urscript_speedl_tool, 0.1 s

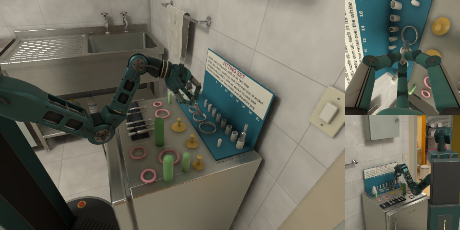R 86 394 617, 56 81 16, -83 55 9, 8, tips 0 -11 152, 11 6 153, -10 6 153. Base. Camera 588, 1 61 79, 100 -2 0

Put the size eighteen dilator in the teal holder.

speedl(in_tool([0.084, -0.196, 0.110, -0.30, 0.08, 0.32]), a=5)
rq_move(255)
set_thumb([0.000, 0.000, 0.000])
set_index([0.000, 0.000, 0.000])
set_middle([0.000, 0.000, 0.000])
set_base([0.000, 0.000, 0.00])
